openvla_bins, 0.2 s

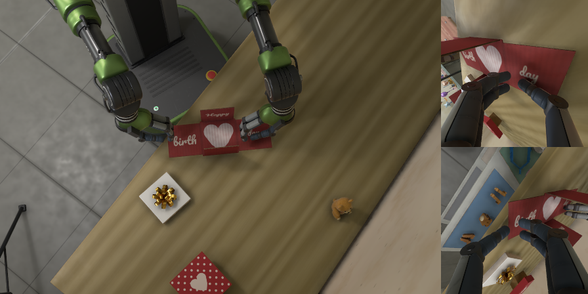R -155 -30 1297, 58 35 73, 80 -36 -47, 15, tips 0 -16 146, 12 15 146, -12 15 147. L 82 -33 1308, -55 46 69, 83 21 52, 12, tips 0 14 145, 12 -15 146, -12 -15 146. Base. Camera 1281, 1 -25 -97

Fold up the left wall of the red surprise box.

132 131 135 128 128 128 29 128 128 128 128 128 128 128 128 128 128 128 128 128 128 128 40 128 129 128 128 128 128 128 128 128 128 128 128
